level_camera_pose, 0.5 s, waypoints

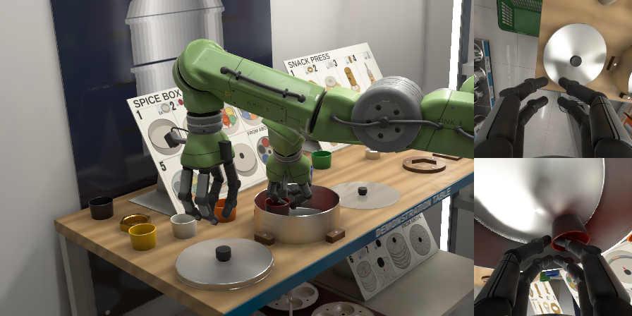R 90 516 1257, 5 85 53, -98 -7 20, 2, tips 18 -9 146, 18 9 146, -18 7 147, -18 -7 147. L -67 418 971, 0 100 0, 61 0 79, 15, tips 18 16 147, 18 -15 147, -18 -15 147, -18 15 147. Base. Camera 562, -2 31 95, 100 6 0
R523629564505585553402493520002t500500500i500500500m500500500r500500500 L483604493500600500561500579015t500500500i500500500m500500500r500500500 B500500500

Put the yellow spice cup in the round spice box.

R523629564505585553402493520012t500494500i500506500m500506500r500494500
